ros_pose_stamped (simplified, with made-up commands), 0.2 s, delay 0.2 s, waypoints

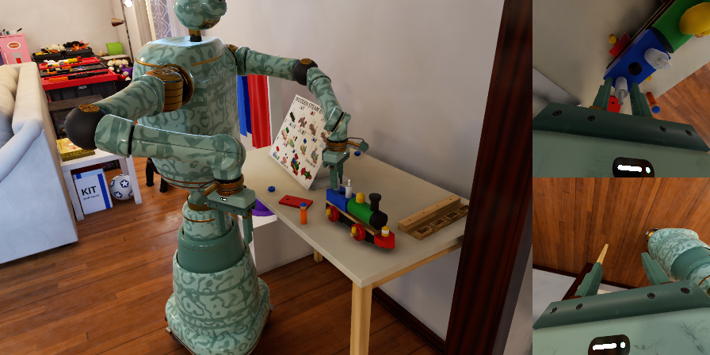R 320 -467 181, 0 0 -100, -96 26 0, 68. L 505 -19 115, 0 0 -100, -26 -97 0, 32. Base. Camera 657 -1221 711, -28 86 -43, 96 28 -6
right_pose: {position: {x: 0.3202, y: -0.4671, z: 0.1810}, orientation: {x: -0.606, y: 0.795, z: -0.001, w: 0.001}}
right_gripper: {position: 0.0683}
left_pose: {position: {x: 0.5045, y: -0.0187, z: 0.1150}, orientation: {x: 0.991, y: -0.131, z: 0.001, w: 0.000}}
left_gripper: {position: 0.0320}
base: {forward: 0.0000, left: 0.0000, turn_left: 0.000}

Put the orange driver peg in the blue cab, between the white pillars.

right_pose: {position: {x: 0.3276, y: -0.4363, z: 0.1754}, orientation: {x: -0.644, y: 0.765, z: 0.003, w: 0.004}}
right_gripper: {position: 0.0403}
left_pose: {position: {x: 0.5042, y: -0.0190, z: 0.1449}, orientation: {x: 0.991, y: -0.131, z: 0.000, w: 0.001}}
base: {forward: -0.0003, left: 0.0004, turn_left: 0.000}
